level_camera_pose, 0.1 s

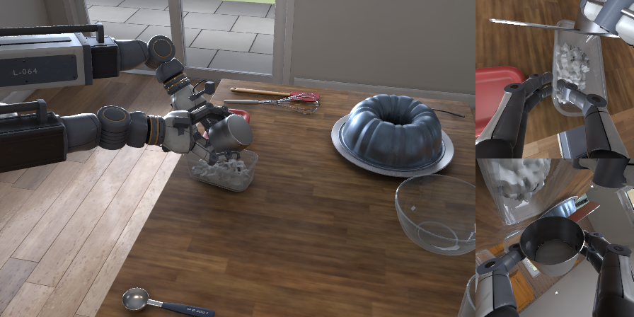R -21 561 835, 92 27 29, -14 -46 88, 71, tips 0 -47 146, 12 41 146, -12 41 146. L -62 635 905, 50 76 -42, -43 -20 -88, 3, tips 0 11 146, 12 -10 147, -12 -9 147. Camera 686, 0 60 80, 100 1 0
R495640459592527529486454588071t500500500i500500500m500500500 L484659476550576458457480412003t500500500i500500500m500500500

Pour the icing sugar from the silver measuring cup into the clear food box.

R496639456588541525500447585056t500517499i500488499m500487499 L484659476550576458457480412011t500505499i500494499m500493499
